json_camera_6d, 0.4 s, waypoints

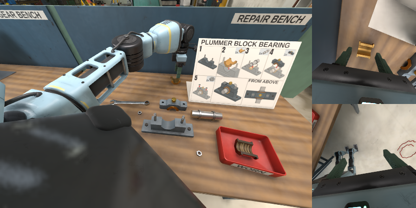R 393 270 -50, 0 69 73, 69 53 -50, 110. L 133 -194 645, 0 68 73, -1 73 -68, 70. Base. Head 46 47. Camera 404, 0 -69 -73
{"right": {"position": [0.393, 0.270, -0.050], "rotation": [0.723, -0.504, 0.473, 0.691, 0.525, -0.497], "gripper": 0.110}, "left": {"position": [0.133, -0.194, 0.645], "rotation": [1.000, 0.010, -0.008, -0.012, 0.730, -0.683], "gripper": 0.070}, "base": [0.000, 0.000, 0.000], "head": [0.808, 0.815]}

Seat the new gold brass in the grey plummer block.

{"right": {"position": [0.393, 0.270, -0.050], "rotation": [0.723, -0.504, 0.473, 0.691, 0.525, -0.496], "gripper": 0.110}, "left": {"position": [0.135, -0.194, 0.648], "rotation": [1.000, 0.007, -0.008, -0.010, 0.734, -0.679], "gripper": 0.070}, "base": [0.000, 0.000, 0.000], "head": [0.808, 0.815]}
